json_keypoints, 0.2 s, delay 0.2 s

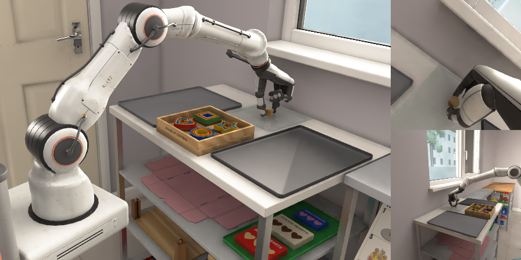R 839 -143 881, 3 -1 -100, 97 -26 3, 16, tips 21 40 176, 21 91 178, 9 62 105, -14 57 93, -30 56 84. Base. Camera -435 -804 1391, 72 57 -39, 63 -78 3
{"arm": {"points": [836.0, -142.5, 1001.4, 821.9, -138.8, 881.0, 856.4, -147.9, 881.9], "thumb": [21.2, 39.6, 176.4], "index": [21.5, 91.4, 177.7], "middle": [9.2, 61.8, 105.4], "ring": [-13.8, 57.2, 93.3], "little": [-30.1, 55.7, 84.1]}, "base": [0.0, 0.0, 0.000]}

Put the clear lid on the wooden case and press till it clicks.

{"arm": {"points": [835.6, -142.6, 999.6, 829.5, -141.1, 879.3, 848.8, -146.2, 880.0], "thumb": [22.4, 58.6, 171.9], "index": [23.7, 73.7, 172.5], "middle": [9.3, 61.5, 96.8], "ring": [-13.8, 57.1, 86.2], "little": [-29.2, 56.7, 78.6]}}
